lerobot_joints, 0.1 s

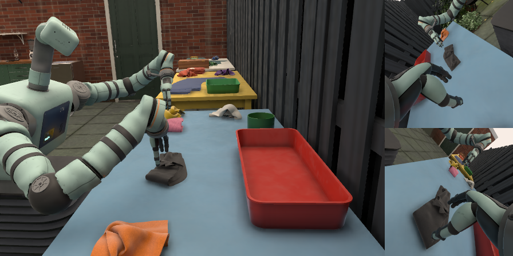R joints 66 54 -19 100 132 -104 -3, 544 -152 85, 1 13 -99, 7 99 13, 72, tips 12 -3 105, 18 81 106, 3 81 106. L joints 68 78 -19 104 147 -105 0, 511 254 152, 0 0 -100, -21 98 0, 50, tips 13 -8 105, 18 -71 105, 3 -71 105. Torso joints 108. Base. Camera 700 -1008 425, -6 96 -29, 100 5 -4
{"right_j1.pos": 66.0, "right_j2.pos": 53.6, "right_j3.pos": -18.6, "right_j4.pos": 100.1, "right_j5.pos": 131.6, "right_j6.pos": -103.8, "right_j7.pos": -3.1, "right_grip.pos": 89, "right_thumb_x.pos": 12.5, "right_thumb_y.pos": -3.0, "right_thumb_z.pos": 104.6, "right_index_x.pos": 17.8, "right_index_y.pos": 81.3, "right_index_z.pos": 105.6, "right_middle_x.pos": 3.2, "right_middle_y.pos": 81.2, "right_middle_z.pos": 105.7, "left_j1.pos": 67.8, "left_j2.pos": 77.6, "left_j3.pos": -18.6, "left_j4.pos": 103.6, "left_j5.pos": 146.6, "left_j6.pos": -104.9, "left_j7.pos": 0.4, "left_grip.pos": 62, "left_thumb_x.pos": 12.6, "left_thumb_y.pos": -8.2, "left_thumb_z.pos": 104.7, "left_index_x.pos": 17.7, "left_index_y.pos": -70.5, "left_index_z.pos": 105.4, "left_middle_x.pos": 3.4, "left_middle_y.pos": -70.7, "left_middle_z.pos": 105.2, "t1.pos": 107.8, "forward.pos": 0.0, "left.pos": 0.0, "turn_left.pos": 0.0}

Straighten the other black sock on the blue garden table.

{"right_j1.pos": 65.0, "right_j2.pos": 53.8, "right_j3.pos": -17.8, "right_j4.pos": 100.5, "right_j5.pos": 131.4, "right_j6.pos": -103.1, "right_j7.pos": -3.4, "right_grip.pos": 86, "right_thumb_x.pos": 12.5, "right_thumb_y.pos": -1.0, "right_thumb_z.pos": 104.5, "right_index_x.pos": 17.8, "right_index_y.pos": 79.3, "right_index_z.pos": 105.6, "right_middle_x.pos": 3.2, "right_middle_y.pos": 79.2, "right_middle_z.pos": 105.7, "left_j1.pos": 67.8, "left_j2.pos": 77.6, "left_j3.pos": -18.6, "left_j4.pos": 103.6, "left_j5.pos": 146.6, "left_j6.pos": -104.9, "left_j7.pos": 0.4, "left_grip.pos": 62, "left_thumb_x.pos": 12.9, "left_thumb_y.pos": -8.2, "left_thumb_z.pos": 104.9, "left_index_x.pos": 17.7, "left_index_y.pos": -70.7, "left_index_z.pos": 105.4, "left_middle_x.pos": 3.5, "left_middle_y.pos": -70.3, "left_middle_z.pos": 105.2, "t1.pos": 107.7, "forward.pos": 0.0, "left.pos": -0.2, "turn_left.pos": 0.0}
